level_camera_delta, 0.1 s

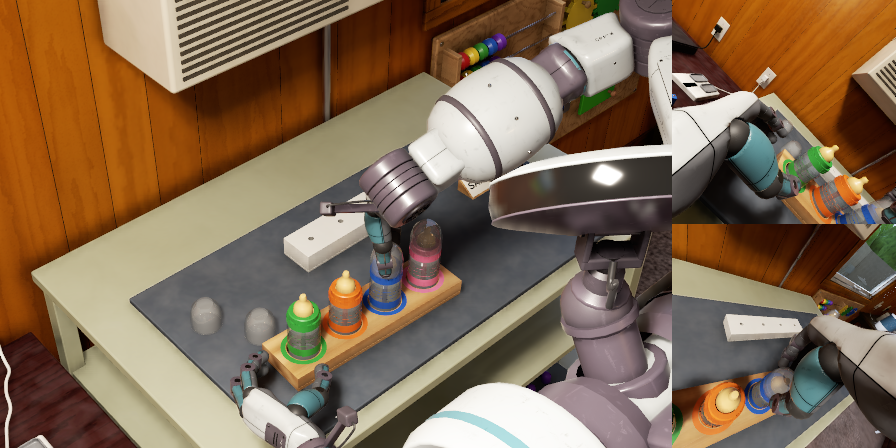R 87 1116 1225, 5 100 1, 4 -1 100, 45, tips 21 22 153, 30 87 155, 6 88 155. L -57 1176 1029, 18 22 96, 98 -1 -19, 69, tips 21 -13 153, 30 -102 155, 6 -103 155. Base. Camera 1269, 1 66 76, 100 -1 0

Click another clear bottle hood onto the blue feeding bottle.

R501500499500500500501t500499500i500500500m500501500 L500500500500500500501t500500500i500500500m500500500 B500500500
